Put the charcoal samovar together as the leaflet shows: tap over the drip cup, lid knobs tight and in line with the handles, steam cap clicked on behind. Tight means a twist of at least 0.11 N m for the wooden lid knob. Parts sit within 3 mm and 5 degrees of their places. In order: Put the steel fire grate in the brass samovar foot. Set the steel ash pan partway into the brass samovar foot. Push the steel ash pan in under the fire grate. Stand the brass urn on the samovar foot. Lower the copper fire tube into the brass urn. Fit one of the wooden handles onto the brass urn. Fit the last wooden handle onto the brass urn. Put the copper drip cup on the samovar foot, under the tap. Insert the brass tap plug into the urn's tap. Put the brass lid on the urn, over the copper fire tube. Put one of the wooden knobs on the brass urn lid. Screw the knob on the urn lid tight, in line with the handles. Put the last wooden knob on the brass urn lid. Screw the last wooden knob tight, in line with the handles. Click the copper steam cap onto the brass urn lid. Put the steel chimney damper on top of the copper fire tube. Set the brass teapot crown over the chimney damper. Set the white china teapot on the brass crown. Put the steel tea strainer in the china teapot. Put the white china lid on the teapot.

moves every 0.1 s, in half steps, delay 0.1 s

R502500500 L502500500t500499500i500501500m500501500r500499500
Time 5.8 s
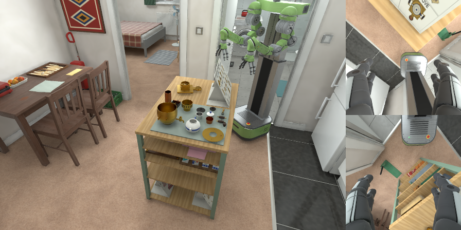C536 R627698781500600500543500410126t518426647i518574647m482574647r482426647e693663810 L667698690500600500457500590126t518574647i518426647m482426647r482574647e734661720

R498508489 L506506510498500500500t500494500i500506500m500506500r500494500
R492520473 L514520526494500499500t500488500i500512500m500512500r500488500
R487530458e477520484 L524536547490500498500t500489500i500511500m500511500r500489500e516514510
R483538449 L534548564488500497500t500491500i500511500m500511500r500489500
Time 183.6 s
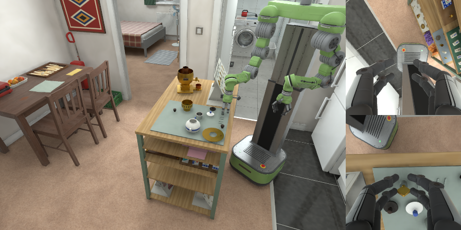C536 R596727569500600500468500405018t518483645i518516645m482523647r482478647e651673624 L691721553500600500436500577040t518528646i518472646m482472646r482528646e765670577

Rt500508497i500488495m500481493r500519493
Rt500505498m500482493
Ri500498499
hold
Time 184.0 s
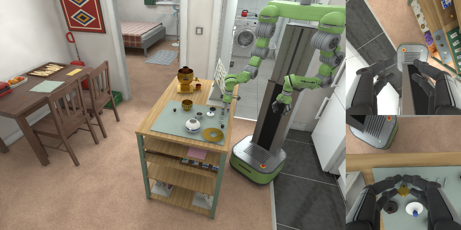C536 R596727569500600500468500405000t518490642i518505641m482522646r482479646e651673624 L691721553500600500436500577040t518528646i518472646m482472646r482528646e765670577

hold
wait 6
R502486499
R502474500
R499468504
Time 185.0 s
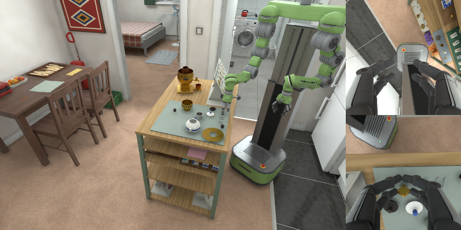C536 R596725569500600500468500405000t518490642i518505640m482522646r482479646e650673624 L691721553500600500436500577040t518528646i518472646m482472646r482528646e765670577

R493470511
R476474525503498497500
R455476543503498495500
R434478560504498493500
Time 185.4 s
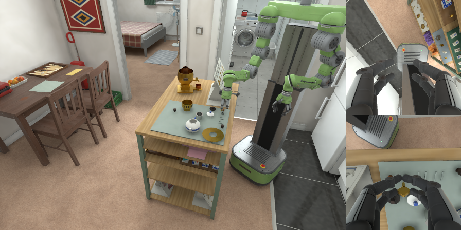C536 R593720573502600501469501405000t518490642i518505640m482522646r482479646e649671624 L691721553500600500436500577040t518528646i518472646m482472646r482528646e765670577

R426480571504496491500
R422484576506494491500
R424488578506494491500
R426490579506496493500
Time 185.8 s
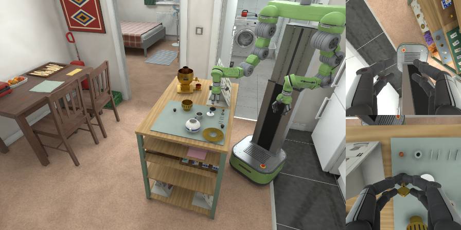C536 R577717588508600504472506404000t518490642i518505640m482522646r482479646e640667624 L691721553500600500436500577040t518528646i518472646m482472646r482528646e765670577

R429490580505496495500
R443490577503494497500
R454488573502494499500
R464488572500494498500
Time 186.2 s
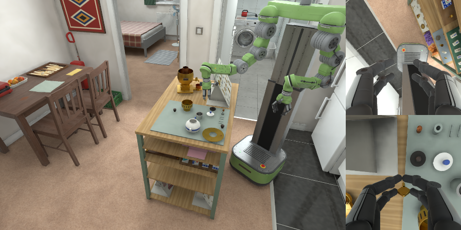C536 R563715604513599506476509403000t518490642i518505640m482522646r482479646e629662626 L691721553500600500436500577040t518528646i518472646m482472646r482528646e765670577

R470484573500494500500
R478478585500494502500
R483470597499492506500
R489466604499492506500
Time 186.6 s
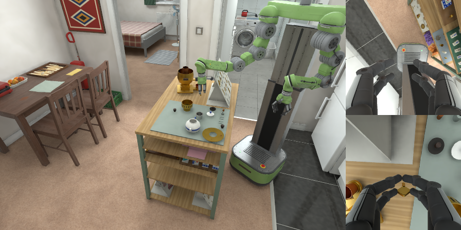C536 R556711623512599505481508402000t518490642i518505640m482522646r482479646e625659634 L691721553500600500436500577040t518528646i518472646m482472646r482528646e765670577

R493462605499490506500
R498460604496490507500
R500460605496490507500
R500460605498490508500
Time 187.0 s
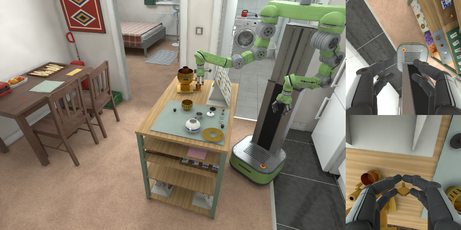C536 R555703645506600503488504401000t518490642i518505640m482522646r482479646e627657642 L691721553500600500436500577040t518528646i518472646m482472646r482528646e765670577

R500460605498490508500e497474538 Le495504497
R503464599497490505500
R502466593497492505500
R502474579499494504500
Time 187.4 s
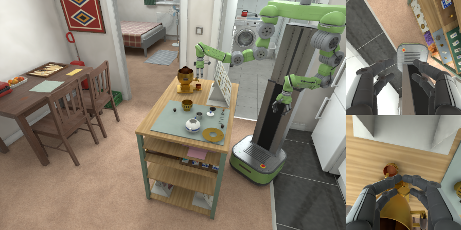C536 R554697663502600501494501400000t518490642i518505640m482522646r482479646e627653648 L691721553500600500436500577040t518528646i518472646m482472646r482528646e764670577

R501482558499494504500
R502496535
R504506517
R505508505
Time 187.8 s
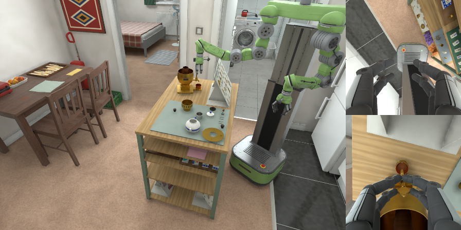C536 R554695674500600500497500400000t518490642i518505640m482522646r482479646e626651654 L691721553500600500436500577040t518528646i518472646m482472646r482528646e764670577

R504502501
hold
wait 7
R504496499
R506494499500500502500
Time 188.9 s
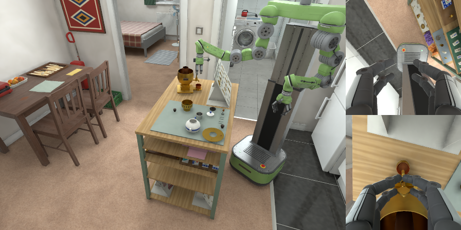C536 R554696675500600500497500400000t518490642i518505640m482522646r482479646e626651654 L691721553500600500436500577040t518528646i518472646m482472646r482528646e764670577

R506498501
R504502501
hold
hold
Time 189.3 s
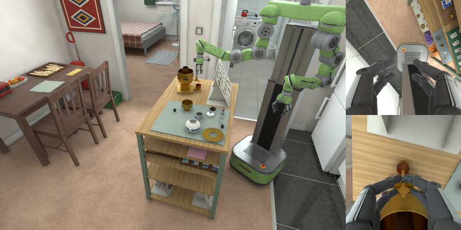C536 R554696675500600500497500400000t518490642i518505640m482522646r482479646e627652654 L691721553500600500436500577040t518528646i518472646m482472646r482528646e764670577

R504498499
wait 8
R504498501
R504500501
R504504501498500500500
R504508499
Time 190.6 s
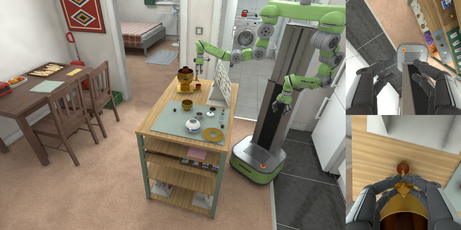C536 R554696675500600500497500400000t518490642i518505640m482522646r482479646e627652654 L691721553500600500436500577040t518528646i518472646m482472646r482528646e764670577

R504506499
R504502499
hold
hold
